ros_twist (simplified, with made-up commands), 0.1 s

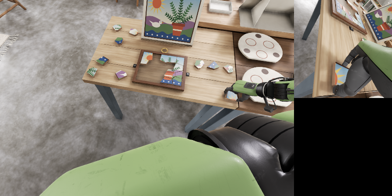R 294 -536 18, 7 -8 -99, 84 55 1, 33, tips 15 13 124, 15 80 125, 7 43 69, -10 40 61. Base. Head -17 64. Camera 109 -19 680, 42 -13 -90, -30 -95 0

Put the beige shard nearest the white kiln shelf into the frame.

twist: {linear: {x: -0.003, y: 0.003, z: 0.032}, angular: {x: 0.18, y: 0.09, z: 0.06}}
gripper: {position: 0.018}
thumb: {thumb_x: 0.000, thumb_y: 0.000, thumb_z: 0.000}
index: {index_x: 0.000, index_y: 0.000, index_z: 0.000}
middle: {middle_x: 0.000, middle_y: 0.000, middle_z: 0.000}
ring: {ring_x: 0.000, ring_y: 0.000, ring_z: 0.000}
cmd_vel: {linear: {x: 0.000, y: 0.000}, angular: {z: 0.00}}
head: {pan: 0.00, tilt: 0.00}
